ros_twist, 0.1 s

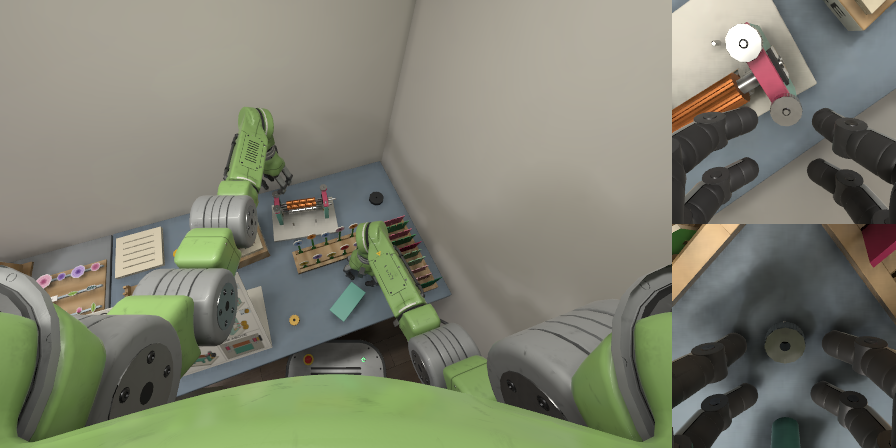R 374 -85 16, -7 3 -100, -38 -93 0, 46, tips 18 -30 147, 18 32 146, -18 25 147, -18 -26 146. L 640 199 150, 0 0 -100, 38 93 0, 33, tips 19 25 147, 18 -24 147, -18 -24 146, -18 24 147. Base. Head 0 62. Camera 98 0 895, 47 0 -88, 0 -100 0

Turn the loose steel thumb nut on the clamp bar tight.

right_twist: {linear: {x: -0.009, y: 0.004, z: 0.073}, angular: {x: 0.00, y: 0.00, z: 0.00}}
right_gripper: {position: 0.038}
right_thumb: {thumb_x: 0.002, thumb_y: 0.019, thumb_z: 0.000}
right_index: {index_x: 0.000, index_y: -0.027, index_z: 0.000}
right_middle: {middle_x: 0.000, middle_y: 0.000, middle_z: 0.000}
right_ring: {ring_x: 0.000, ring_y: 0.000, ring_z: 0.000}
left_twist: {linear: {x: 0.000, y: 0.000, z: 0.000}, angular: {x: 0.00, y: 0.00, z: 0.00}}
left_gripper: {position: 0.032}
left_thumb: {thumb_x: 0.000, thumb_y: 0.000, thumb_z: 0.000}
left_index: {index_x: 0.000, index_y: 0.000, index_z: 0.000}
left_middle: {middle_x: 0.000, middle_y: 0.000, middle_z: 0.000}
left_ring: {ring_x: 0.000, ring_y: 0.000, ring_z: 0.000}
cmd_vel: {linear: {x: 0.000, y: 0.000}, angular: {z: 0.00}}
head: {pan: 0.00, tilt: 0.00}
